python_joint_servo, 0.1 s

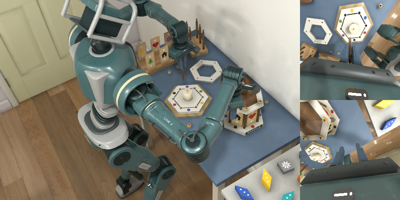R joints 108 89 -94 118 -83 102 -126, 340 -412 243, 0 0 -100, -42 -91 0, 36. L joints 91 8 -84 101 -88 96 9, 366 -45 213, 1 0 -100, -99 -11 -1, 10. Torso joints 406. Base. Camera -323 -1111 1413, 28 61 -74, 84 -53 -12
right.servo_j([1.882, 1.552, -1.646, 2.054, -1.456, 1.776, -2.196])
right.gripper.move(0.036)
left.servo_j([1.587, 0.141, -1.459, 1.759, -1.540, 1.684, 0.158])
left.gripper.move(0.010)
torso.move(0.406)
base.move(0.000, 0.000, 0.000)

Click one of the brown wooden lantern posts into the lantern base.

left.servo_j([1.592, 0.022, -1.461, 1.759, -1.534, 1.677, 0.276])
left.gripper.move(0.000)
